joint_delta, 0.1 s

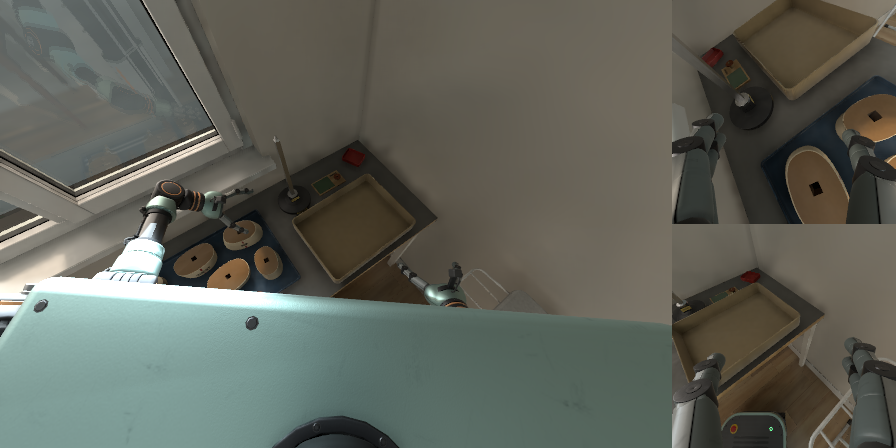R joints -58 6 137 0 -28 95, 302 -240 273, 77 3 -63, 3 -100 -1, 126, tips 0 -75 146, 12 74 147, -12 74 147. L joints 10 33 63 79 -76 -29, 493 358 183, 25 -64 -72, -96 -6 -29, 126, tips 0 74 145, 12 -74 147, -12 -74 147. Torso joints 916. Base. Head 4 64. Camera 113 6 897, 44 3 -90, 7 -100 0

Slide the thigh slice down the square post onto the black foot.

Rt500500500i500500500m500500500 L487498526430440406500t500500500i500499500m500500500 B500500500
